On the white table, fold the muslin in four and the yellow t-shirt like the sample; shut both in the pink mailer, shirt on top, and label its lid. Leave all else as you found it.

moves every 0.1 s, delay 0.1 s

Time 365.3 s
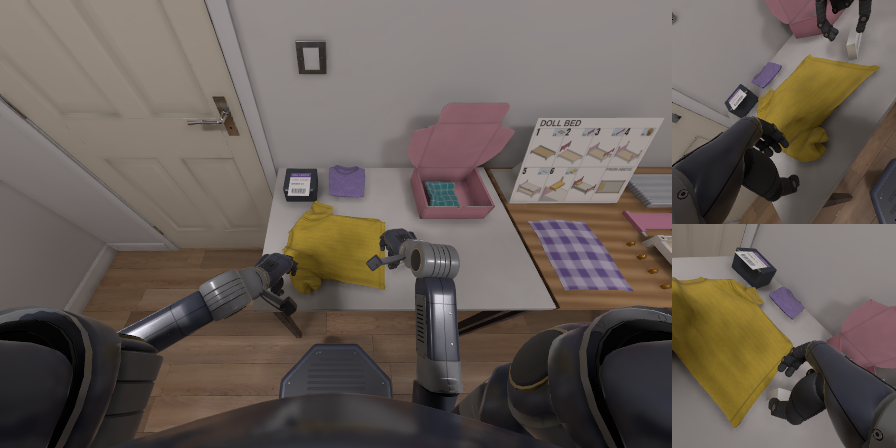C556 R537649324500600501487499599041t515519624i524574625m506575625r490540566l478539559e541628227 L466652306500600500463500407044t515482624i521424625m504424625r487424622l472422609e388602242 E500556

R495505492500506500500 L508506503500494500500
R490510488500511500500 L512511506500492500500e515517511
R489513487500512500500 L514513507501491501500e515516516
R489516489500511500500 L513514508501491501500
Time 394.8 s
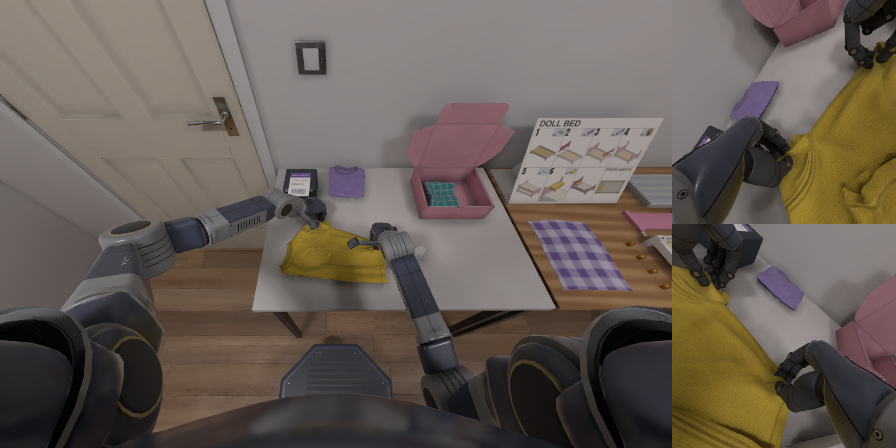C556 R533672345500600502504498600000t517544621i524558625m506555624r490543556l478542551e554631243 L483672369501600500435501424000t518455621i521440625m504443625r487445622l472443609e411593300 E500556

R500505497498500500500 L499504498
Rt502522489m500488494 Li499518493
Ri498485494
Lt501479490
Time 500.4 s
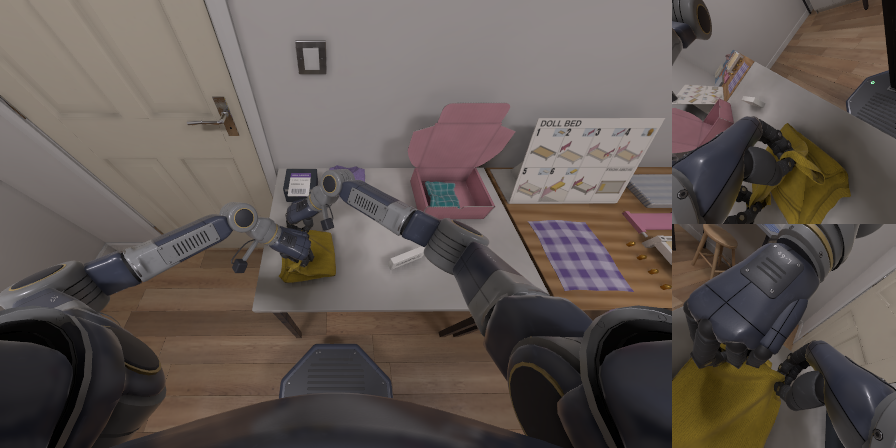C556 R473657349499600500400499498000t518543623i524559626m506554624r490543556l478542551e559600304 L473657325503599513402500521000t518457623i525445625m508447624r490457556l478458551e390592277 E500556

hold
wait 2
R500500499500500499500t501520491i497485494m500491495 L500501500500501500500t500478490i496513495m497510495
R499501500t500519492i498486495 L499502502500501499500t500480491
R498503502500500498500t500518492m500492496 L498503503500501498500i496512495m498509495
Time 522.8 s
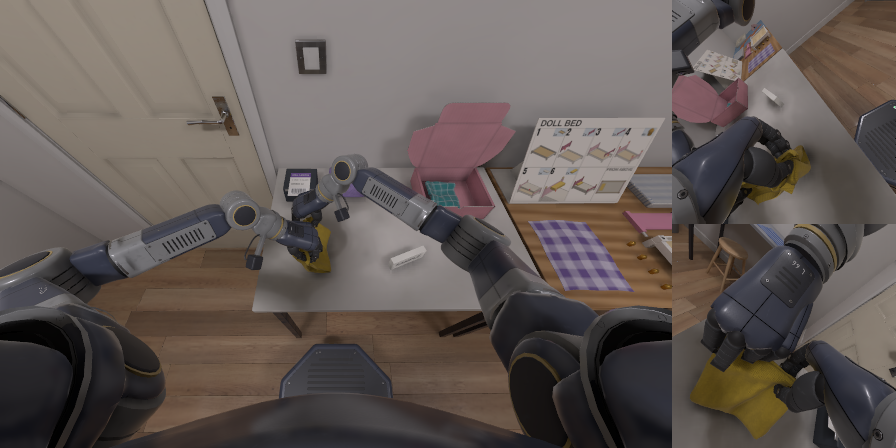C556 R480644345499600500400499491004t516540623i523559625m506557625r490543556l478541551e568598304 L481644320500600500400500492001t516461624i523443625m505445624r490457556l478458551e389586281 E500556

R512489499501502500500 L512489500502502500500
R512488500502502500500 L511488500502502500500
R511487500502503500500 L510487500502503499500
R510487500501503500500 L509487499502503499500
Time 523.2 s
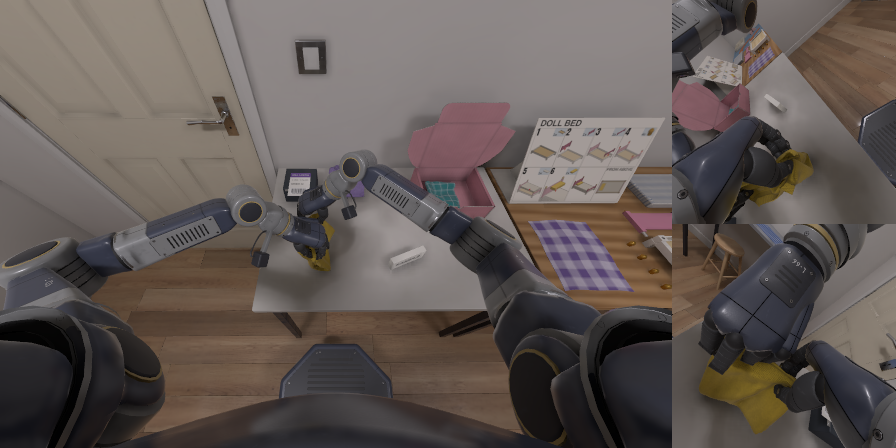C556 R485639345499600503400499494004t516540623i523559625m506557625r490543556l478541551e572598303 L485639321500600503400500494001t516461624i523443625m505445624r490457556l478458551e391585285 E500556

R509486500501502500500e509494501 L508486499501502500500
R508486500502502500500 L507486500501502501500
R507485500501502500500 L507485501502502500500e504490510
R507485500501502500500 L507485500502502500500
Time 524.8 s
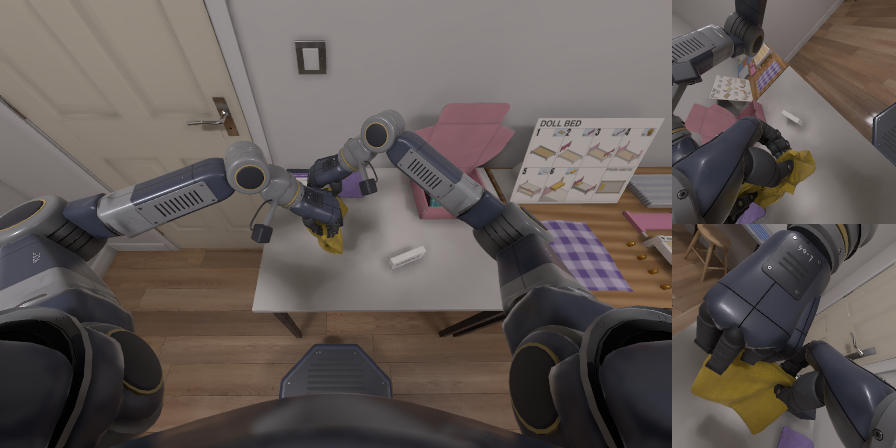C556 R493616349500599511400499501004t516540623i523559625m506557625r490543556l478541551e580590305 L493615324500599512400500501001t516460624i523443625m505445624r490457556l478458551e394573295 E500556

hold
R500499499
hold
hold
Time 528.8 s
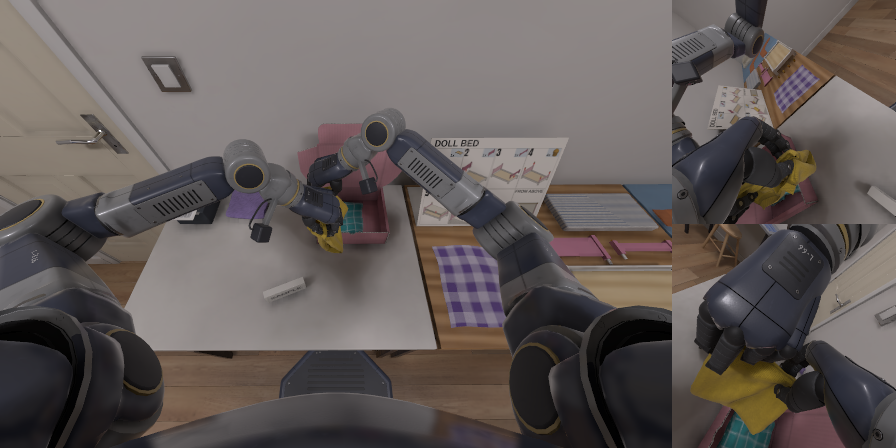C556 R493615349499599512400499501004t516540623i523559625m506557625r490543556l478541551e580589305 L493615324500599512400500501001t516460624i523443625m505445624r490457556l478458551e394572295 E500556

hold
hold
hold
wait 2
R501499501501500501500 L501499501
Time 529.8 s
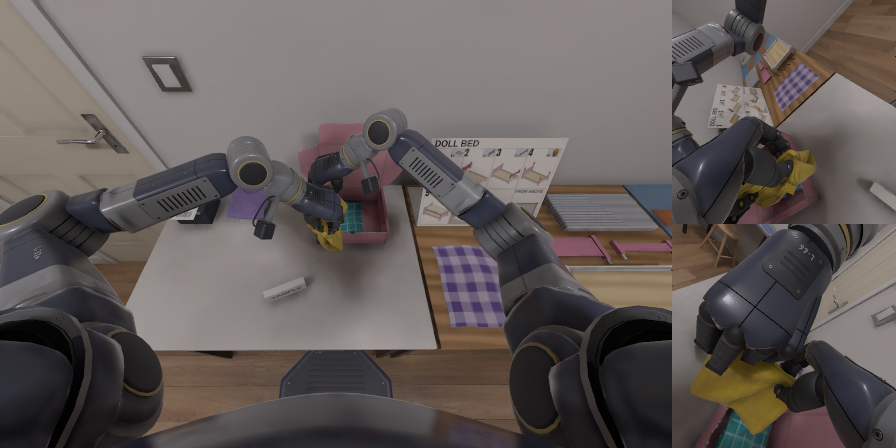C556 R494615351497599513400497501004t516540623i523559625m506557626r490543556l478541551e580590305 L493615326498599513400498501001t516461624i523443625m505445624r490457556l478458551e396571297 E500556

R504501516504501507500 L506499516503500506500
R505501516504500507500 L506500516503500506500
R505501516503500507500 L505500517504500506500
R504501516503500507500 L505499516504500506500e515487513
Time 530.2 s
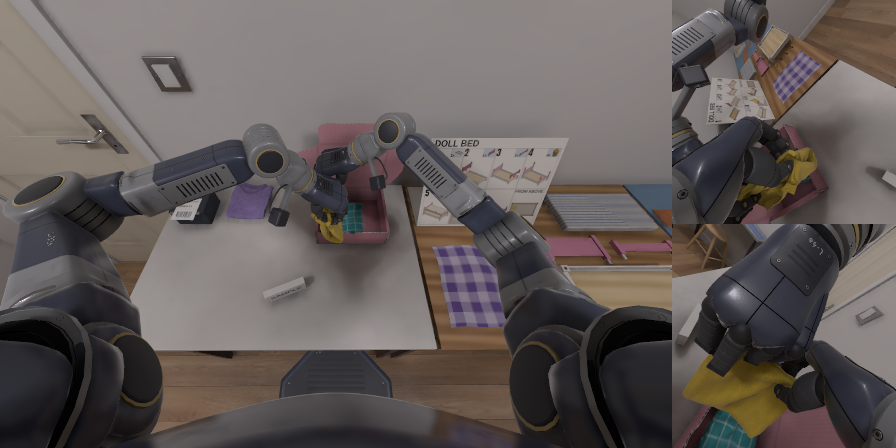C556 R495616358487598517401486501003t516540623i523559625m506557626r490543556l478541551e581594302 L495615334490598517401490501001t516461624i523444625m505446624r490457556l478458551e402568303 E500556

R504502516504500507500 L506499516503500506500
R505502516504501507500 L506500516503501506500
R505503516503501507500 L506501516503501506500
R505504515503501507500 L506501516503500506500
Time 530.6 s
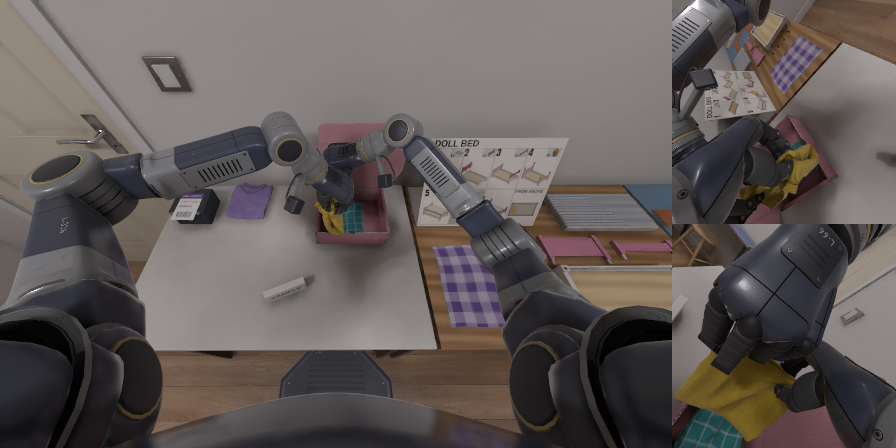C556 R497616366477595522403476501003t516540623i523559625m506557626r490543556l478541551e580597301 L497615341481596522402480501001t516461624i523444625m505446624r490457556l478458551e409563308 E500556

R504504515503501507500 L505502516504501506500
R504506515503501507500 L505504515504501505500
R505507515503501506500 L505506515503501505500
R505508515502501506500e495501501 L506507515503501506500e518495508
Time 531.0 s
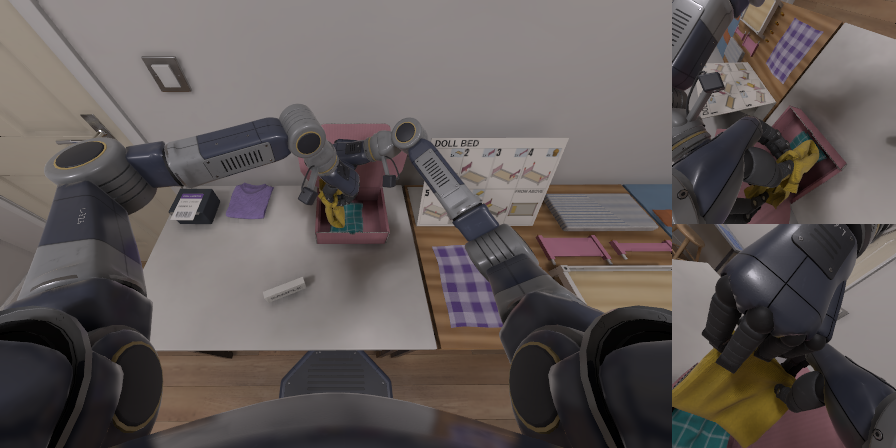C556 R498619374467591526406466501003t516540623i523559625m506558626r490543556l478541551e578600299 L499616349473593527404472501001t516461624i523444625m505446624r490457556l478458551e416561312 E500556

R505509515502501507500e494501502 L506507515503501506500e519495508
R505509514503501506500 L506507514503501505500e516497506
R504508511503501505500 L505507511503501504500e515500505
R503505507502500504500 L503505507503500503500
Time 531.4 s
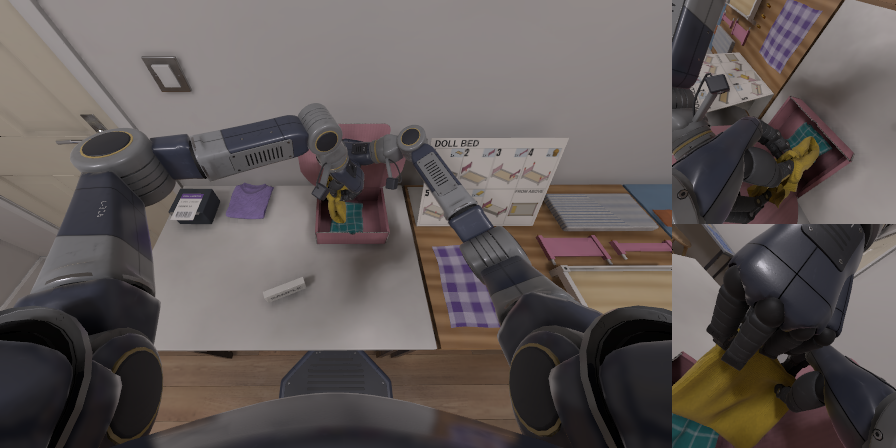C556 R500622381459586530410457501003t516541623i523559625m506558626r490543556l478541551e576601299 L502619356466589530407464501001t516461624i523444625m505446624r490457556l478458551e423559315 E500556

R502503504501500503500 L502503504502500502500
R500502501
hold
L499499499
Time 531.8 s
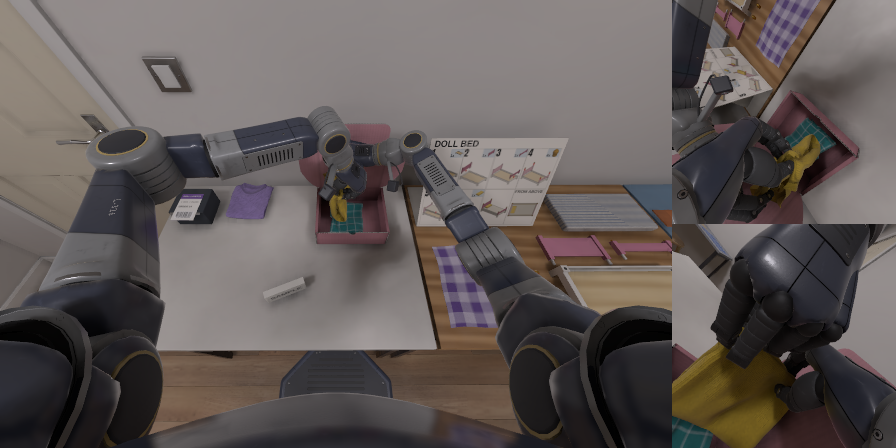C556 R501625383455584531412453500003t516541623i523559625m506558626r490543556l478541551e574602299 L503622359463587533408461500001t516461624i523444625m505446624r490457556l478458551e427559316 E500556

hold
hold
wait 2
L499499498
hold
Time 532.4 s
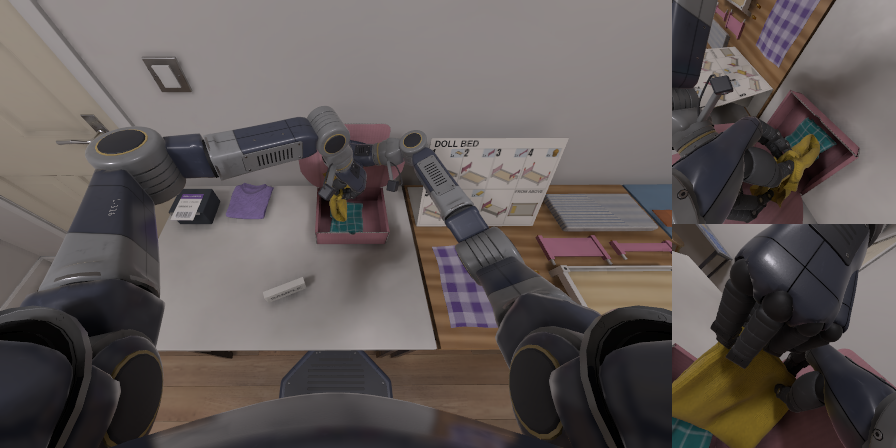C556 R501625384455584531412453500003t516541623i523559625m506558626r490543556l478541551e574602299 L503621359463587533408461500001t516461624i523444625m505446624r490457556l478458551e427559316 E500556

hold
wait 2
R498498499 L498499499
R495498499 L496498499
R492498499 L494498499
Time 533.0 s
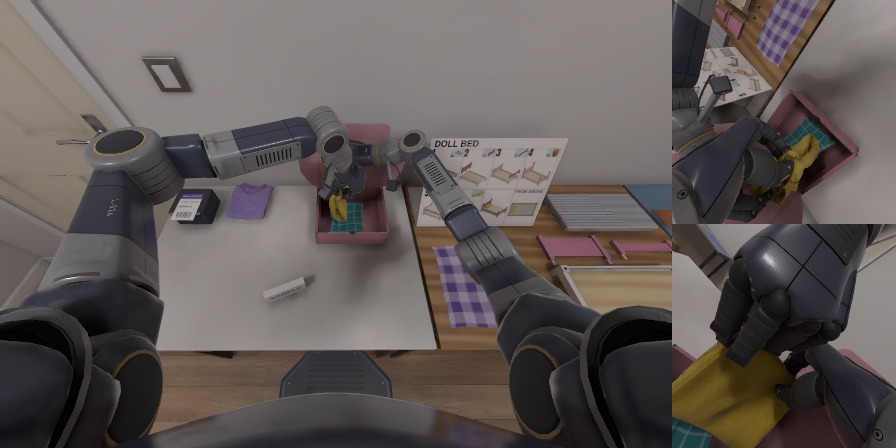C556 R500624384455584531412453500003t516541623i523559625m506558626r490543556l478541551e574602299 L502621359463587533408461500001t516461624i523444625m505446624r490457556l478458551e426559316 E500556

R490498498 L491497499
R487498498 L488497499
R483498498 L486497499
R480498499 L484497499
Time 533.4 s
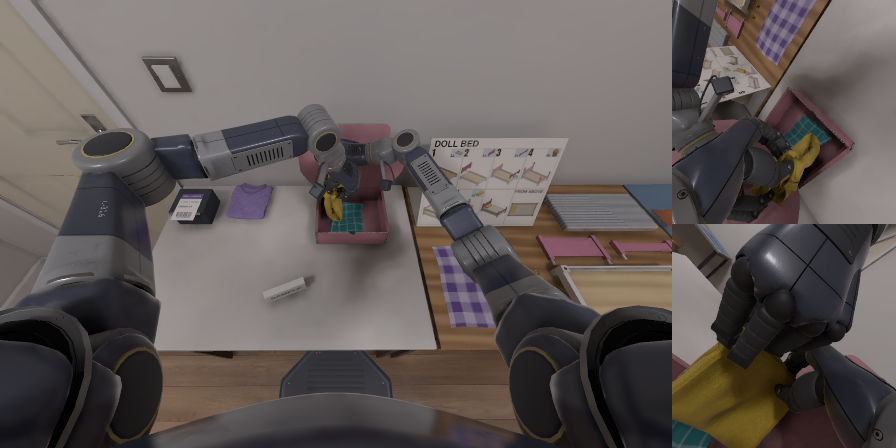C556 R495624383455584531412453500003t516541623i523559625m506558626r490543556l478541551e572601300 L498620359463587533408461500001t516461624i523444625m505446624r490457556l478458551e423559315 E500556

R478498499 L482498499
R477498499 L481498499
R477499499 L481499499e486498494
R478499498e489496506 L481500499
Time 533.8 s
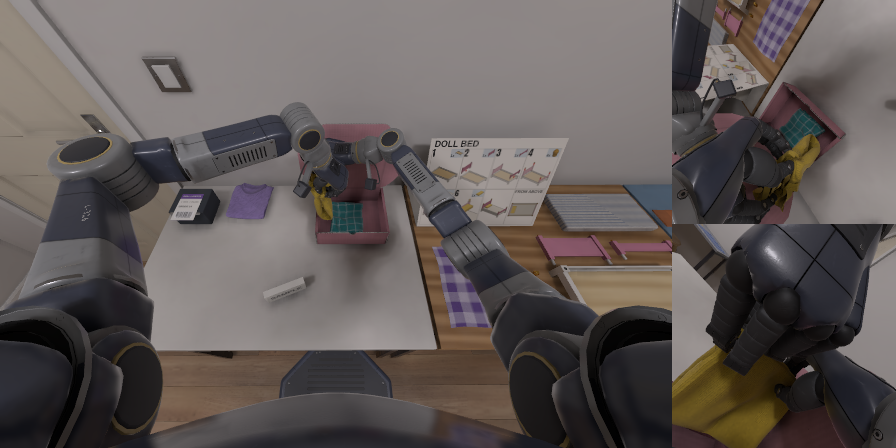C556 R486623384456584531412453501003t516541623i523559625m506558626r490543556l478541551e567600302 L490619359463587533408461500001t516461624i523444625m505446624r490457556l478458551e417560313 E500556

R479500498e489494506 L482500499
R479501499 L482502499
R479504498 L482504498
R479505499 L482506499
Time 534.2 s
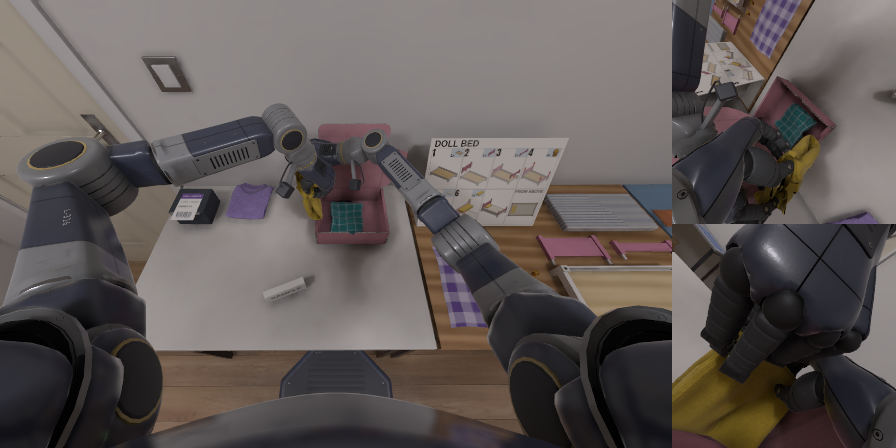C556 R476624384456584531412453500003t516541623i523559625m506558626r490543556l478541551e563599305 L482620359463587533408461500001t516461624i523444625m505446624r490457556l478458551e410559310 E500556

R481507499 L483507499
R485508499 L486508499
R489508498 L490508499
R493508498 L495509499
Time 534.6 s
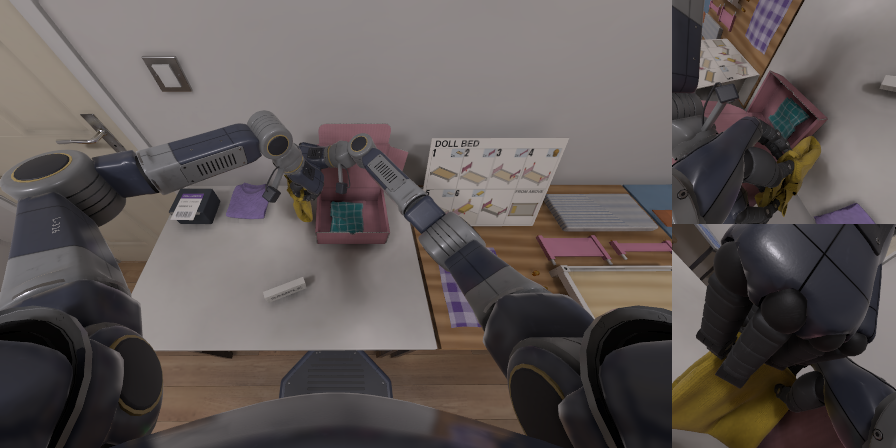C556 R469628384456584531412453501003t516541623i523559625m506558626r490543556l478541551e557598306 L475624359463587533408461500001t516461624i523444625m505446624r490457556l478458551e405561306 E500556

R497510499 L498509498
R499511499 L499510499
R499513498 L499511499
R500513498 L499511499
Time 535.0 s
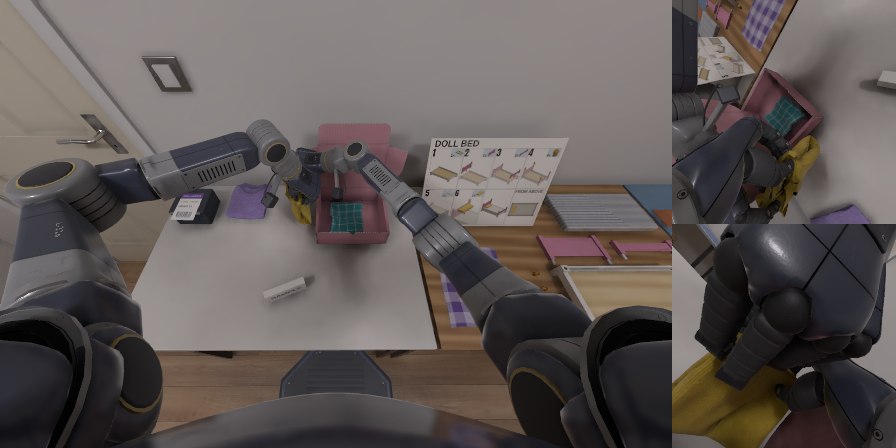C556 R467633384455584531412453500003t516541623i523559625m506558626r490543556l478541551e553599305 L474628359463587533408461500001t516461624i523444625m505446624r490457556l478458551e404564305 E500556

R500513498 L499511499
R500511498 L500510499e502503501
R501509499 L501509499
R505507499 L504507499
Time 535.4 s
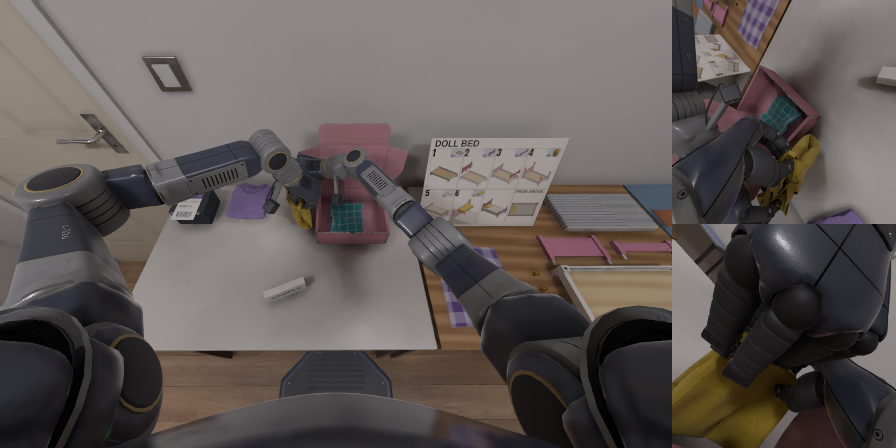C556 R466638384456584531412453501003t516541623i523559625m506558626r490543556l478541551e551600304 L473633359463587533408461500001t516461624i523444625m505446624r490457556l478458551e404566305 E500556

R509505498 L508507498
R515504498 L512506498500501501500
R519504499 L516505498
R521504499 L518505499
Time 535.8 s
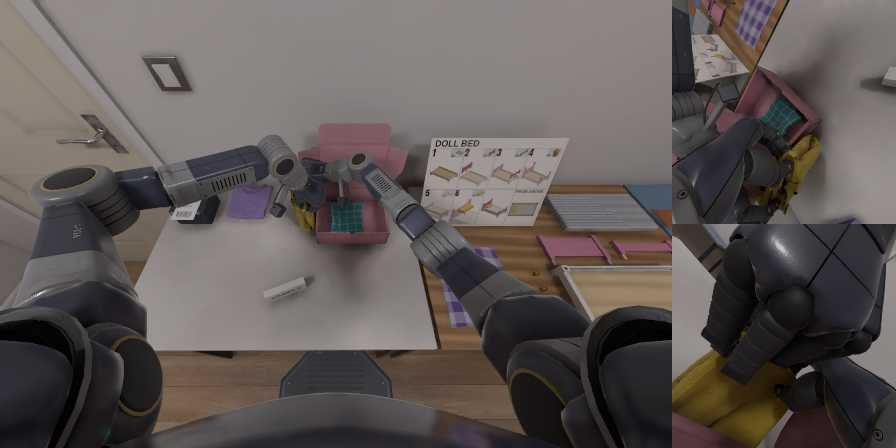C556 R471641384456584531412453501003t516541623i523559625m506558626r490543556l478541551e553602303 L477637359463587533408460501001t516461624i523444625m505446624r490457556l478458551e407568306 E500556

R521504498e511501499 L518505499
R519505498 L516506499500500501500
R517505499 L515506499
R516505499 L515507499
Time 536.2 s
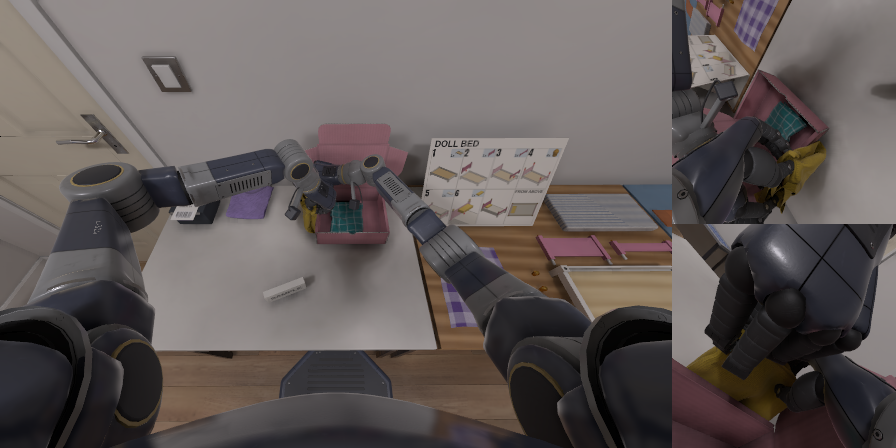C556 R479644384456584531412453500003t516541623i523559625m506558626r490543556l478541551e557603302 L484640359462586533409459501001t516461624i523444625m505446624r490457556l478458551e412569309 E500556

R516505498 L515507498
R516506498 L514507498e513500506
R515506498 L513507499500500501500e514500506
R513505499 L511507499
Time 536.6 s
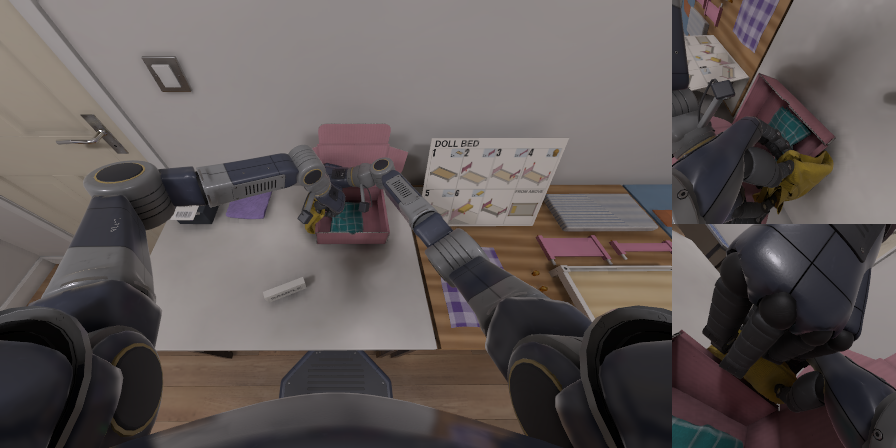C556 R486646384455584531412453500003t516541623i523559625m506558626r490543556l478541551e560605300 L490643359462586533409459501001t516461624i523444625m505446624r490457556l478458551e418571312 E500556

R511504499 L510506498
R508503498 L508504499
R507503498 L506503499501500500500
R505502499 L504502499
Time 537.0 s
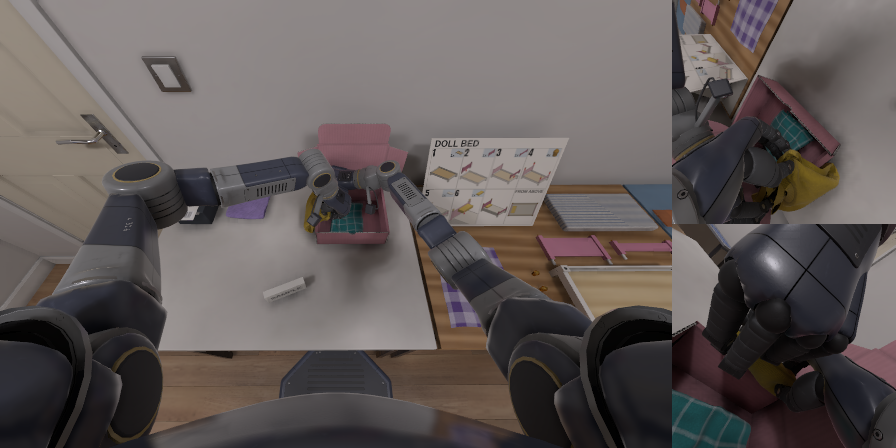C556 R490648383455584531412453500003t516541623i523559625m506558626r490543556l478541551e562606299 L494646359461586533409458501001t516461624i523444625m505446624r490457556l478458551e423572313 E500556

R504501499 L503501499
L502500499
hold
hold
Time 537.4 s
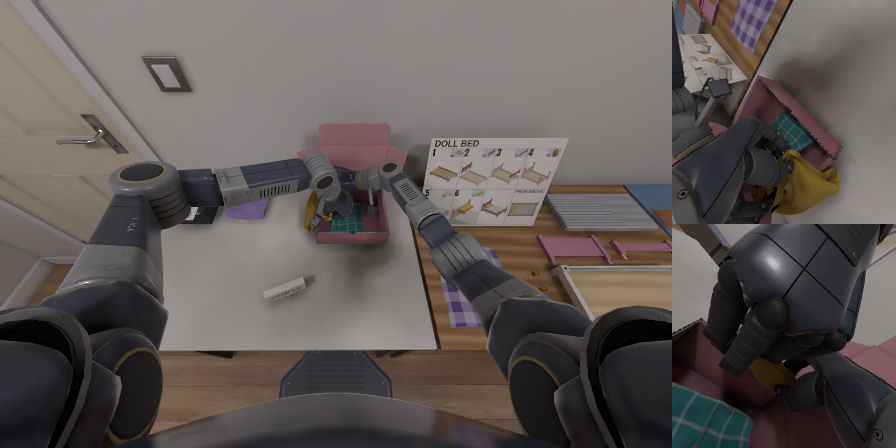C556 R492649384455584531412453500003t516541623i523559625m506558626r490543556l478541551e562606299 L495646359461586533409458501001t516461624i523444625m505446624r490457556l478458551e424572314 E500556

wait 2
R501499499 L501499499
R502499499 L502500499500500501500
R504499499 L504500499
R506500499 L506500499
R507500498 L508500499
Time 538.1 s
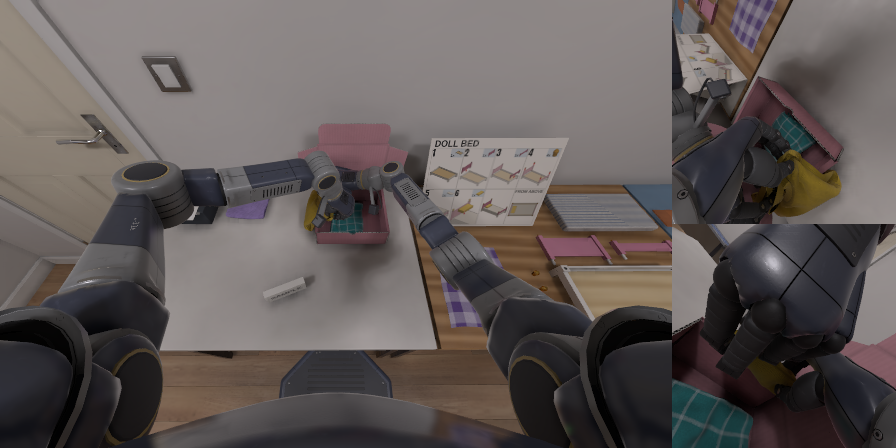C556 R493649384455584531412453500003t516541623i523559625m506558626r490543556l478541551e563606299 L497646359460586533409457501001t516461624i523444625m505446624r490457556l478458551e425572314 E500556

R507500498 L508501499500500501500
R507501498 L508502499
R507502499 L508502499
R507502499 L509502498
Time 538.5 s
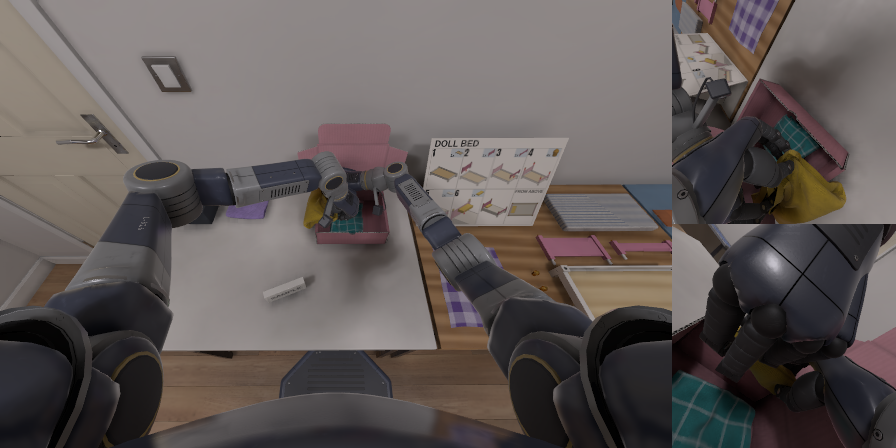C556 R496650384455584531412453500003t516541623i523559625m506558626r490543556l478541551e564606299 L500647359459585533410457501001t516461624i523444625m505446624r490457556l478458551e429573315 E500556

R507501499 L508503498500500501500
R507501498 L508503499
R507502498 L508503499
R508503499 L508503499
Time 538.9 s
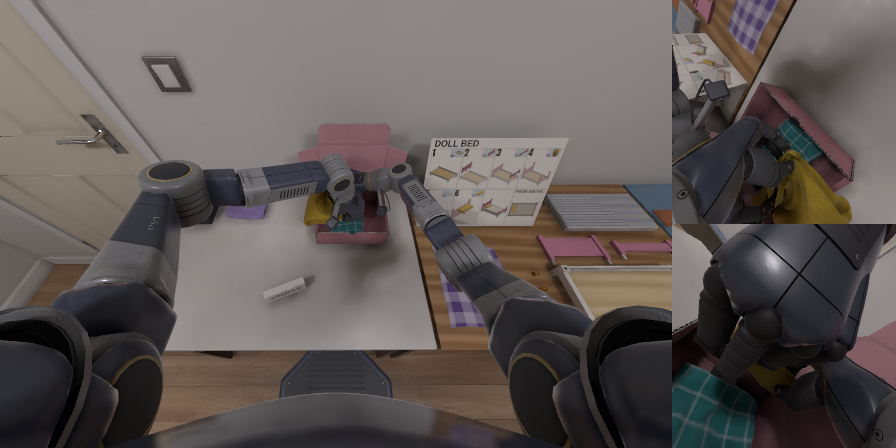C556 R499651384455584531412453500003t516541623i523559625m506558626r490543556l478541551e565606298 L504649359458585533410456501001t516461624i523444625m505446624r490457556l478458551e433574316 E500556

R508503499 L508504498
R507503499 L507504499500500501500e511499502
R507503498 L508505499
R507504498 L508505499
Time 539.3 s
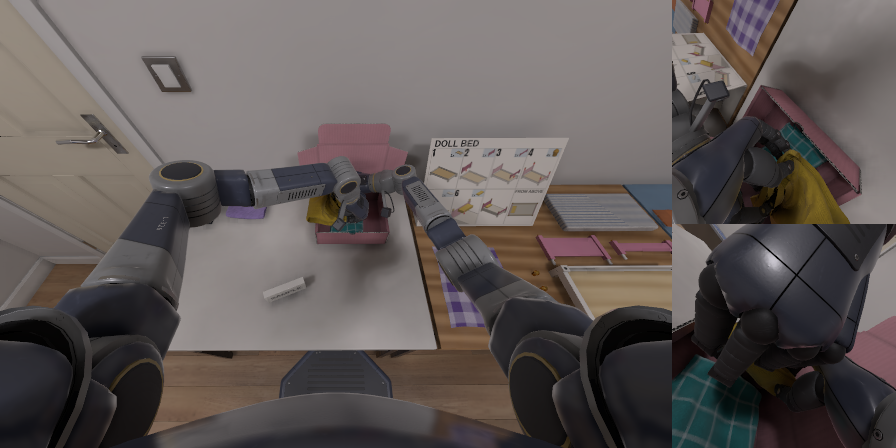C556 R502653384455584531412453500003t516541623i523559625m506558626r490543556l478541551e565606298 L507651359458585532411455501001t516461624i523444625m505446624r490457556l478458551e437574316 E500556

R507505499 L508506499
R506504499 L507505499
R505503499 L506505499
R505503498 L504504499
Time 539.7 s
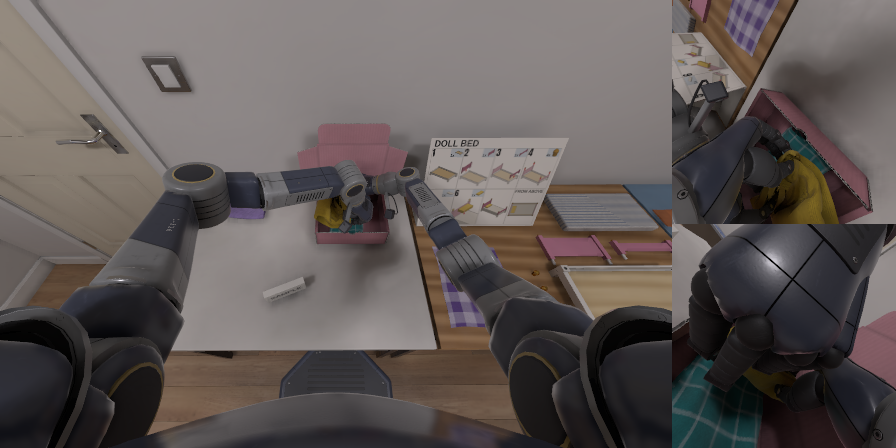C556 R505655384455584531412453501003t516541623i523559625m506558626r490543556l478541551e566606298 L510653359458585532411455501001t516461624i523444625m505446624r490457556l478458551e440575316 E500556

R503501498 L502502499
hold
hold
R499499499 L499500499500500501500
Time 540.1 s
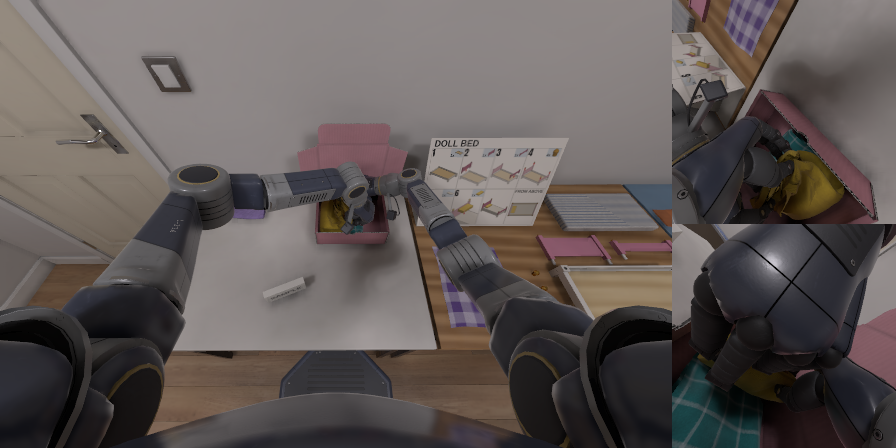C556 R506656384455584531412453500003t516541623i523559625m506558626r490543556l478541551e566606298 L511654359458585533411455501001t516461624i523444625m505446624r490457556l478458551e442576316 E500556

hold
hold
L500499499
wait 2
R499498498
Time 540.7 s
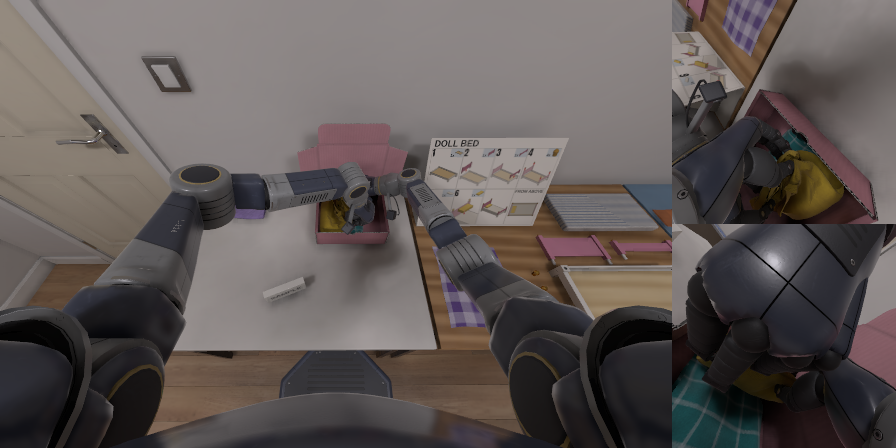C556 R506656384455584531412453500003t516541623i523559625m506558626r490543556l478541551e566606298 L511655359457584532411454501001t516461624i523444625m505446624r490457556l478458551e443576316 E500556

hold
R500499498
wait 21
R501499498 L501500499
R503500498 L503500499
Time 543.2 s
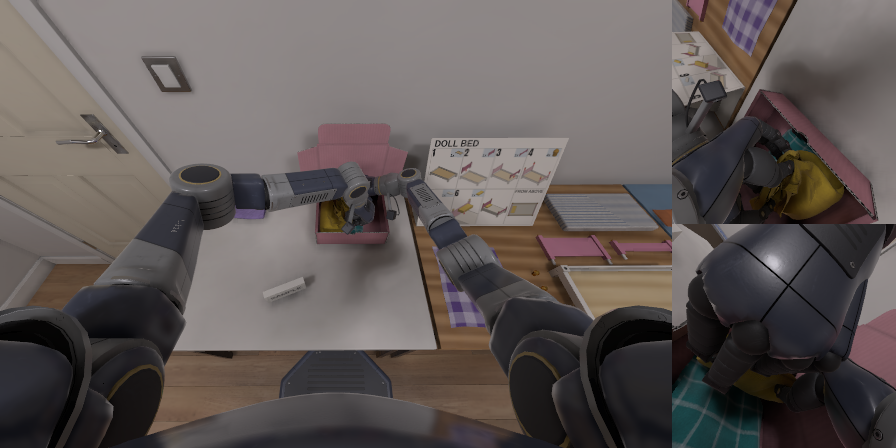C556 R506656384455584531412453500003t516541623i523559625m506558626r490543556l478541551e566606298 L511655359457584532411454501001t516461624i523444625m505446624r490457556l478458551e443576316 E500556

R506501498 L505501499
R507501498 L507502499
R508501499 L508502498501500500500
R508502499 L508501499
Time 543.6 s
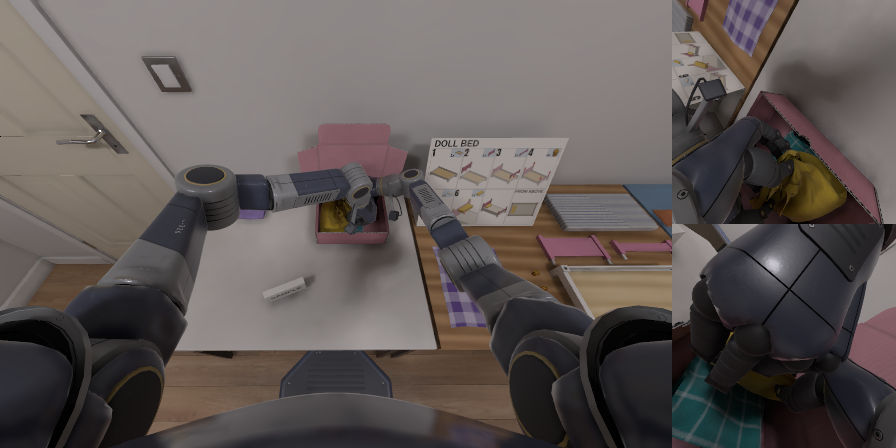C556 R508656384455584531412453501003t516541623i523559625m506558626r490543556l478541551e566606298 L514655359457584532411454501001t516461624i523444625m505446624r490457556l478458551e445577316 E500556

R508501498 L507502499
R507501498 L507502499
R507502498499500499500 L507502499500500501500
R507501498 L507501499
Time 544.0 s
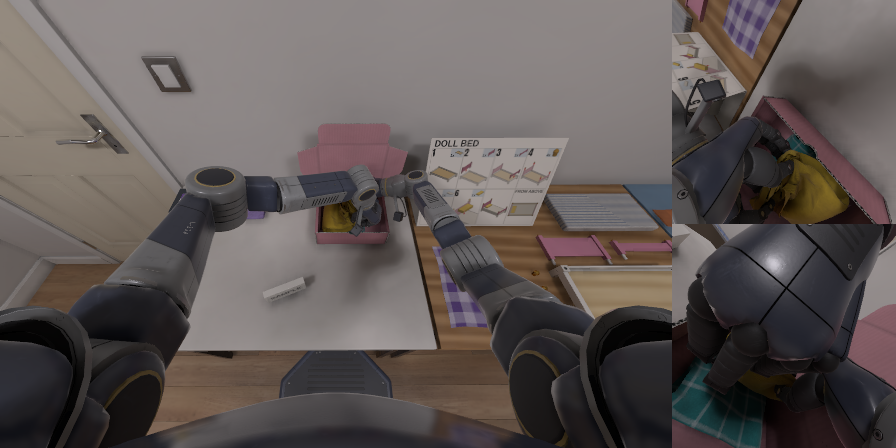C556 R512658384455584531412453501003t516541623i523559625m506558626r490543556l478541551e567606298 L517657359457584533411454501001t516461624i523444625m505446624r490457556l478458551e449578316 E500556

R506500498500500500500 L506501499
R504500499 L504501499
R502500499
hold
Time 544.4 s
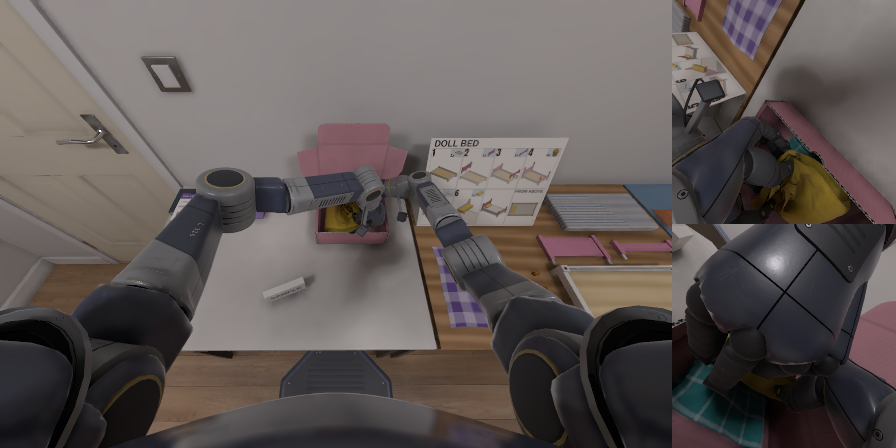C556 R515658384456584531412453501003t516541623i523559625m506558626r490543556l478541551e568606298 L520657359456584533412453501001t516461624i523444625m505446624r490457556l478458551e452578316 E500556

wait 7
Rt502518492i499487496m499489494r500500501 Lt501479491i499510496m500508496r500501501
Rt501507497i500494498m500495497r500499504l500499501 L500499499t500490496i500504499m501502499r500500503l501502502
Rt500495501i500501500m500502499r500498508l501498506 Lt499502500i500497500m501495501r500503506l501502506
Rt499491502i500503500m500505500r500499506l501498507 Lt498506500i500495500m500493501r500502505l501502507
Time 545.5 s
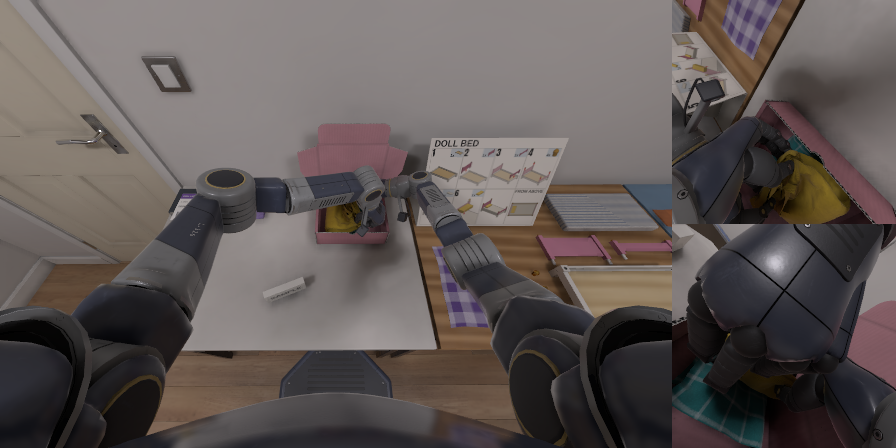C556 R515659384456584531412453501003t516540623i524559626m506558626r490542557l478541551e568605298 L520657359456584533412453501002t517461624i524444625m506446624r490457557l478459552e452578316 E500556

Rt499491502i500503500m500505500 Lt498507500i500495500m500493501r500501503
Rt499493501r500500502l500500503 Lr500500502l500501502
Rt500498500m500501500r500500502 Lt500502500m500499500r500500502l500500502
Rt500501500 Lr500500502l500500501
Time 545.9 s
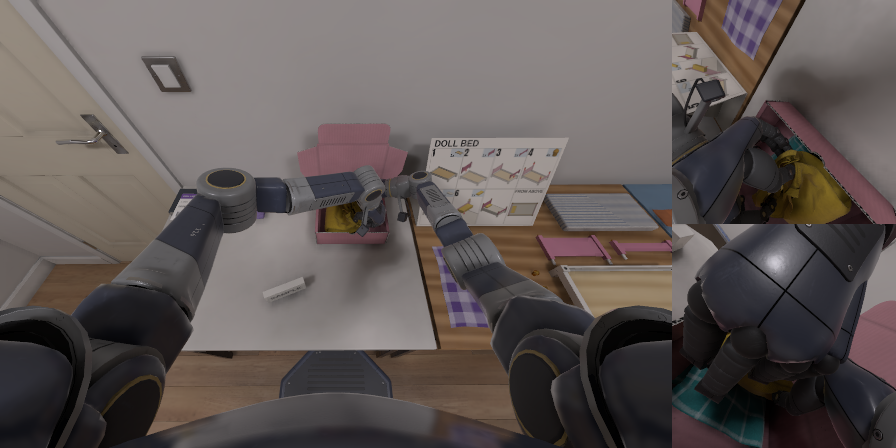C556 R515659384456584531412453501017t515530625i524562626m506563625r490541564l479539558e568605298 L520657359456584533412453501015t515468624i524439625m506438625r490459563l479461559e452578316 E500556

Rt500500499i500501500m500501500r500499501 Lt500501501i500499501m500499500r500500502
R500499498r500499501 L500499498i500499500m500499500r500500502
R501499498t500498500i500503500m500502500 L501499498t500502500i500498500m500498500
R502498498 L502500499
